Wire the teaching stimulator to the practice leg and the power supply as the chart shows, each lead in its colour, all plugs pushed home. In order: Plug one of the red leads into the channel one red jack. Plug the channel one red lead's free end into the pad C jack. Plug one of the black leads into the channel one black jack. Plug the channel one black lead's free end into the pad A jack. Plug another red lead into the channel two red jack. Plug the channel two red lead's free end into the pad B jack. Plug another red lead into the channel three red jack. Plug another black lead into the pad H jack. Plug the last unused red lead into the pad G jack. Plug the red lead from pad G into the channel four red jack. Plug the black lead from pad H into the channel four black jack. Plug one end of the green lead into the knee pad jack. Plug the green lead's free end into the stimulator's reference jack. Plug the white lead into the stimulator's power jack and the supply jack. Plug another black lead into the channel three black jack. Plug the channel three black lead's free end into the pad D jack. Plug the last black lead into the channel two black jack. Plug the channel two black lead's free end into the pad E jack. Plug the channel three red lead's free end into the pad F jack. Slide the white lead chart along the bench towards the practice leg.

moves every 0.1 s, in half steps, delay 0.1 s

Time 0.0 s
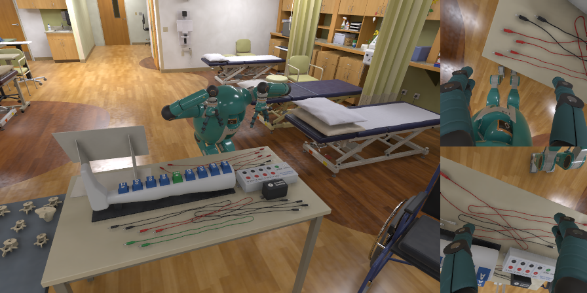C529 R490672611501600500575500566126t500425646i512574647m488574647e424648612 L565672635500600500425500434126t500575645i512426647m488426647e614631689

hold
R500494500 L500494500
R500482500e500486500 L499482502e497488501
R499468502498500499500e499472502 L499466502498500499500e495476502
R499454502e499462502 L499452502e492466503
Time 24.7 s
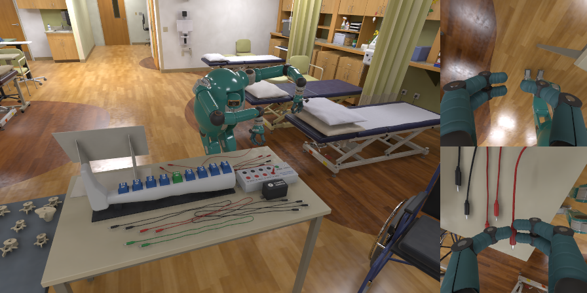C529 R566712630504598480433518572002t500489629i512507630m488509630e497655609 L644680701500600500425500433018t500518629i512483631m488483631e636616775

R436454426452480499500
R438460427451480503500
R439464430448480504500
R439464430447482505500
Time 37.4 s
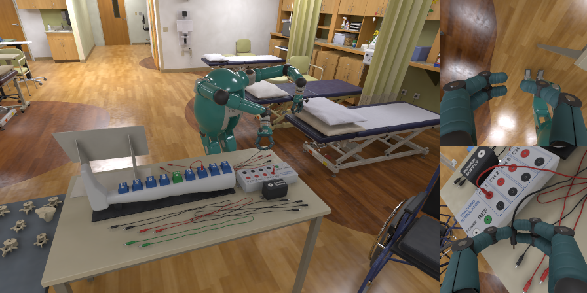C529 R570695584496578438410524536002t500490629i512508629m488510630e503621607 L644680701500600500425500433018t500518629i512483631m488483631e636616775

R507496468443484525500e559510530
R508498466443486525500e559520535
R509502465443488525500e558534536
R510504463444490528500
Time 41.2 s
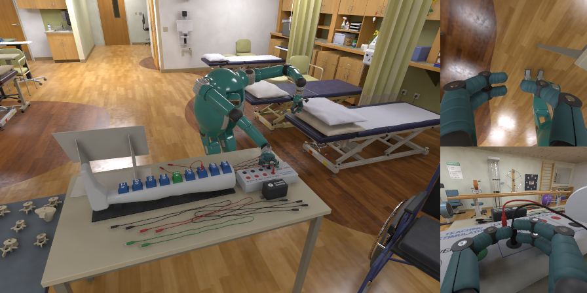C529 R575707562493495400400497507002t500490629i512508630m488510630e527659632 L644681701500600500425500433018t500518629i512483631m488483631e636616775

hold
hold
R501510498502500501500t500515490i500488493m500487493
R500516500504500502500t500506495i500496497m500495497
R500514500t500496500i500506500m500504500
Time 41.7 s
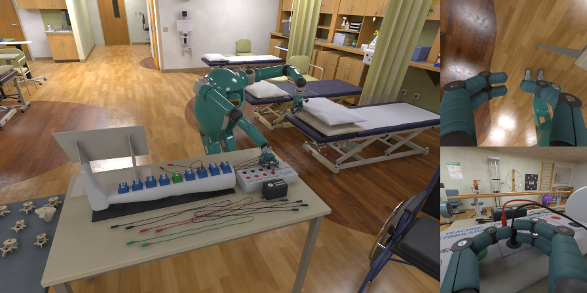C529 R575707562493496400400497507002t500490629i512508630m488510630e527659632 L644681701500600500425500433018t500518629i512483631m488483631e636617775

R498508504t500492502i500509501m500507501
R501498522t500491502i500509501m500508501
R504488545502500496500t500494501i500507501
R509482559516500488500t500498500i500502500
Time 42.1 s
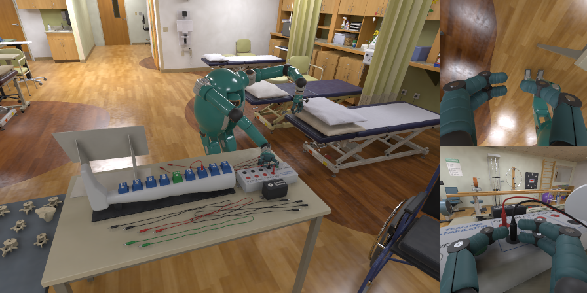C529 R576708564493497400400496507016t500483630i512515630m488516631e527657631 L644681701500600500425500433018t500518629i512483631m488483631e637617775

R510484561532502477500m500500499
R513490556542506468500t500501500m500499500
R516500548551508463500
R517502542553512464500
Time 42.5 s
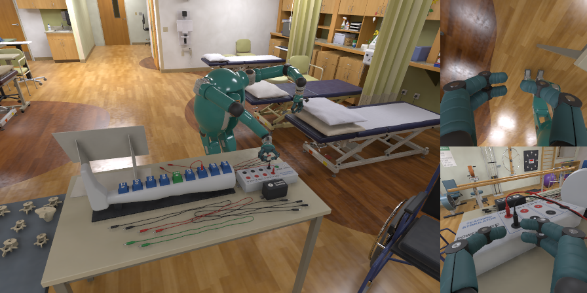C529 R578706577493519402401510509020t500481630i512518631m488518630e526645625 L644680701500600500425500433018t500518629i512483631m488483631e636616776

R515502540552514466500
R514506537552518466500
R514506532553520469500
R512506532554522471500
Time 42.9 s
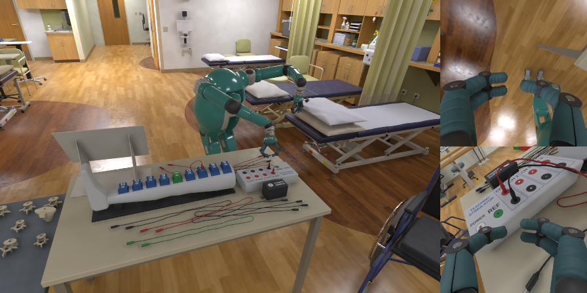C529 R581707587494561421410530530019t500482630i512518631m488518631e519638617 L644680701500600500425500433018t500518629i512483631m488483631e636616775

R512508532553524473500e477494483
R512510532552528477500
R514510532553530479500
R513514534554530482500
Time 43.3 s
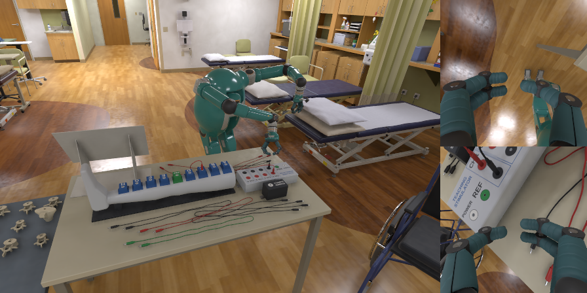C529 R584709594496585448422530555019t500482630i512518631m488518631e515638614 L644680701500600500425500433018t500518629i512483631m488483631e636616776

R515512535552530486500
R514518537550530489500
R512526538547528492500
R504538526530520496500
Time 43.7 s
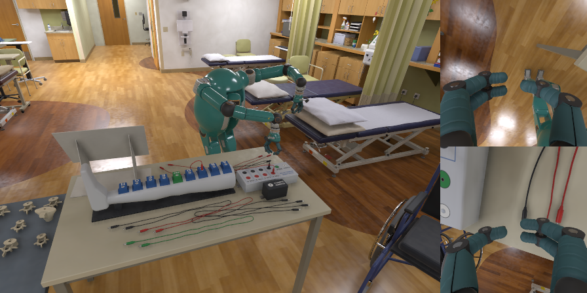C529 R587713603498599486441510580019t500482630i512518631m488518631e514643615 L644680701500600500425500433018t500518629i512483631m488483631e636616775

R498542514516510498500
R498528505
hold
hold
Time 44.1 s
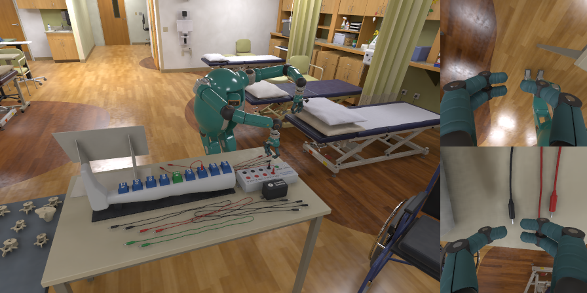C529 R587720607500600502449498586019t500482630i512518631m488518631e514648616 L644680701500600500425500433018t500518629i512483631m488483631e636616775

hold
R488520493
R478538486498498499500
R472540484
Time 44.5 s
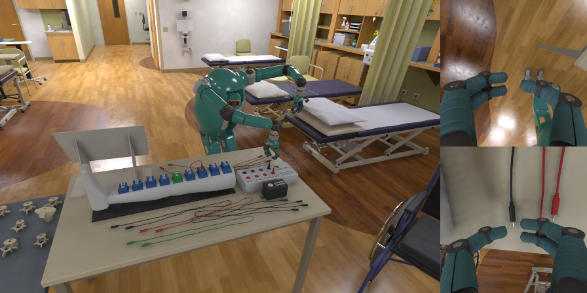C529 R586723606500600502449499586019t500482630i512518631m488518631e514649616 L644680701500600500425500433018t500518629i512483631m488483631e636616775

R474530484497498501500
R482524490
R493518497
R498510499
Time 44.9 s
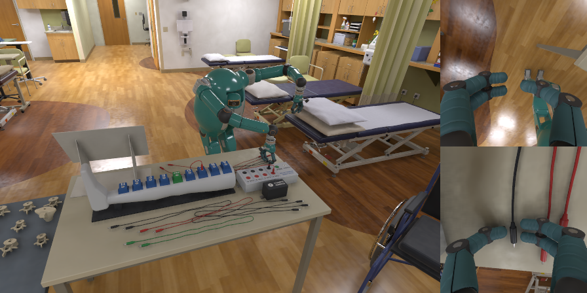C529 R581729603499600500448500585019t500482630i512518631m488518631e510653615 L644680701500600500425500433018t500518629i512483631m488483631e636616775

hold
R500506500500500500500
hold
Rt500503500i500496500m500496500
Rt500504500i500495500m500495500
R499504502
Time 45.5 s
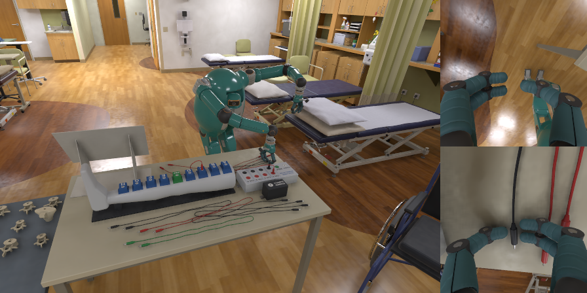C529 R581729603500600500448500585015t500483629i512516630m488516630e510653615 L644681701500600500425500433018t500518629i512483631m488483631e636616775

R499502502t500503501i500496501m500496501
Rt500503501i500496501m500496501
Ri500495500m500495500
Rt500498500i500495500m500500499
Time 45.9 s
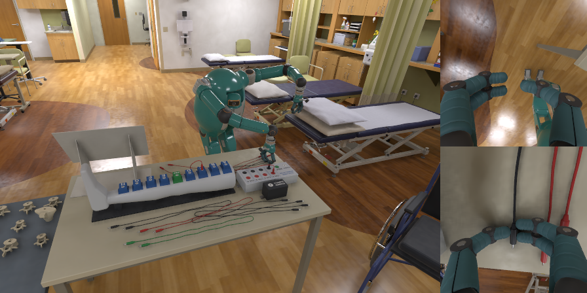C529 R581729604500600500447500585007t500487630i512511631m488511631e510653615 L644680701500600500425500433018t500518629i512483631m488483631e636616775

R498502499t500502498i500498498m500497498
Rt500510494i500492495m500491495
Rt500517489i500488492m500486492
Rt500517489i500487492m500485492
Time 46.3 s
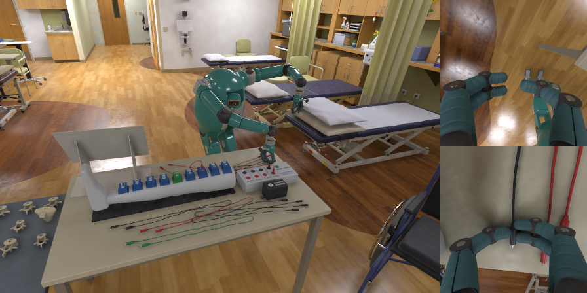C529 R581729603500600500448500585004t500488628i512508630m488509630e509653615 L644680701500600500425500433018t500518629i512483631m488483631e636616775

R500502500t500517489i500487492
hold
R500504500i500486492m500485491
hold
hold
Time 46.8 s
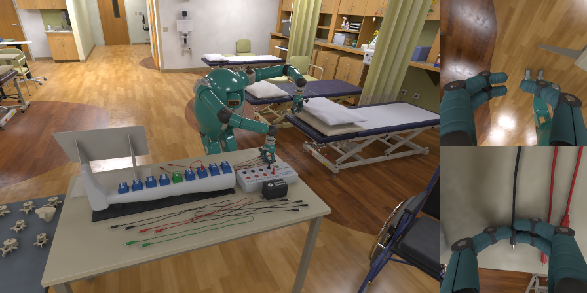C529 R581729603500600500448500585002t500489628i512508629m488509630e509653615 L644680701500600500425500433018t500518629i512483631m488483631e636616775

R497478497
R491454492498498499500
R479432478491492496500
R464426467481482494500
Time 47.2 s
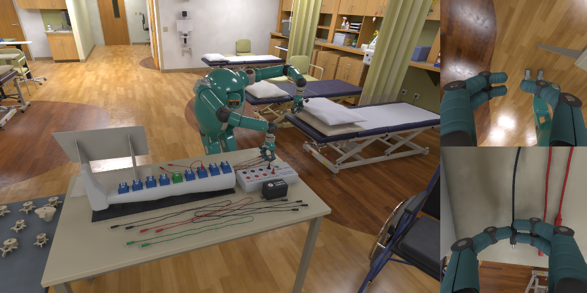C529 R580723602500600498446501584002t500489629i512508630m488509630e508651613 L644680701500600500425500433018t500518629i512483631m488483631e636616775

R452424455472474494500
R444430449467470496500
R443438447462468497500
R443446447460468498500
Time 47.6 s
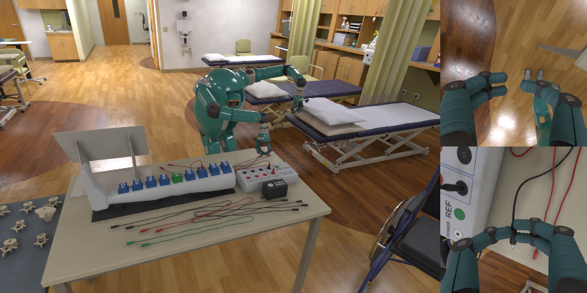C529 R569706591507597477431522569002t500489629i512508630m488509630e493640604 L644680701500600500425500433018t500518629i512483631m488483631e636616775

R444450449459468499500
R445452450457468503500
R445456450456468507500
R445458450455470509500e435466498
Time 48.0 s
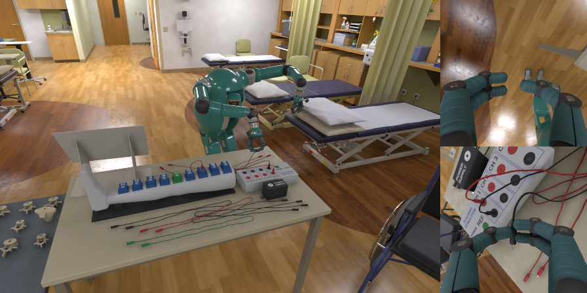C529 R557695579516585450417539540002t500489629i512507630m488509630e476632600 L644680701500600500425500433018t500518629i512483631m488483631e636616775

R448458449452472510500e438468501
R448460449451472511500
R445464450452476514500
R444464447451478513500
